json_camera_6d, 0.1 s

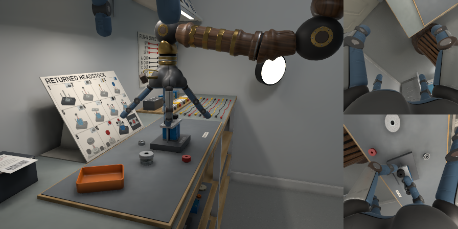R -14 16 813, -1 98 22, -10 -22 97, 33, tips 0 -26 179, 146 0 157, 0 26 179, -139 0 164. L -112 -102 232, 0 97 23, 15 -22 96, 195, tips 0 110 179, 110 0 179, 0 -110 179, -110 0 179. Base. Camera 322, 0 -97 -23
{"right": {"position": [-0.014, 0.016, 0.813], "rotation": [-0.995, 0.016, -0.098, -0.099, -0.219, 0.971], "gripper": 0.033, "thumb": [0.000, -0.026, 0.179], "index": [0.146, 0.000, 0.157], "middle": [0.000, 0.026, 0.179], "ring": [-0.139, 0.000, 0.164]}, "left": {"position": [-0.112, -0.102, 0.232], "rotation": [-0.989, -0.033, 0.141, 0.145, -0.223, 0.964], "gripper": 0.195, "thumb": [0.000, 0.110, 0.179], "index": [0.110, 0.000, 0.179], "middle": [0.000, -0.110, 0.179], "ring": [-0.110, 0.000, 0.179]}, "base": [0.000, 0.000, 0.000]}

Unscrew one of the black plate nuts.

{"right": {"position": [-0.014, 0.016, 0.813], "rotation": [-0.995, 0.016, -0.098, -0.099, -0.219, 0.971], "gripper": 0.023, "thumb": [0.000, -0.022, 0.179], "index": [0.146, 0.000, 0.158], "middle": [0.000, 0.021, 0.179], "ring": [-0.146, 0.000, 0.157]}, "left": {"position": [-0.112, -0.102, 0.232], "rotation": [-0.989, -0.032, 0.142, 0.145, -0.223, 0.964], "gripper": 0.195, "thumb": [0.000, 0.110, 0.179], "index": [0.110, 0.000, 0.179], "middle": [0.000, -0.110, 0.179], "ring": [-0.110, 0.000, 0.179]}, "base": [0.000, 0.000, 0.000]}
